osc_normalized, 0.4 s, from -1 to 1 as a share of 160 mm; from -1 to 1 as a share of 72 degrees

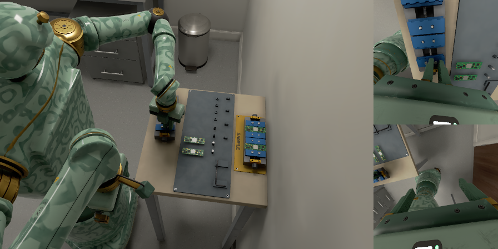R 348 -212 1155, 0 0 -100, 0 -100 0, 110. L 389 161 902, 0 0 -100, 97 -24 0, 12. Base. Camera 525 -419 1804, -6 55 -83, 99 13 1

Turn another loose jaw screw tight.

[0.000, 0.000, 0.000, 0.000, 0.000, 0.000, -1.00, 0.000, -0.002, 0.021, 0.001, -0.003, 0.564, 0.78, 0.000, 0.000, 0.000]
